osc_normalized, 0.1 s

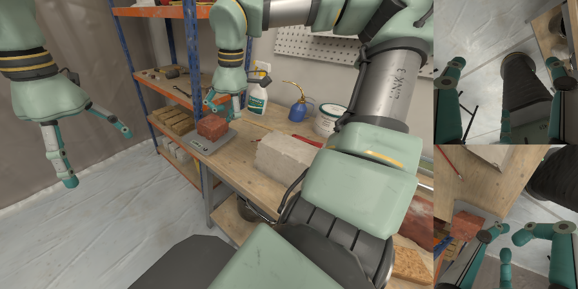R 358 -381 207, 0 -2 -100, 0 100 -2, 10, tips 0 0 147, 17 10 109, -17 9 108. L 450 -45 232, 0 0 -100, 0 -100 0, 142, tips 0 82 147, 71 -41 147, -71 -41 147. Camera 84 -63 453, 55 -54 -64, -70 -71 0

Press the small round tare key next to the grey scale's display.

[0.125, 0.049, -0.061, -0.036, -0.003, 0.014, 0.86, 0.000, 0.000, 0.000, 0.000, 0.000, 0.000, 0.000, 0.000, 0.000, 0.003, 0.002, -0.001, 0.000, 0.000, 0.000, -1.00, 0.000, 0.000, 0.000, 0.000, 0.000, 0.000, 0.000, 0.000, 0.000]
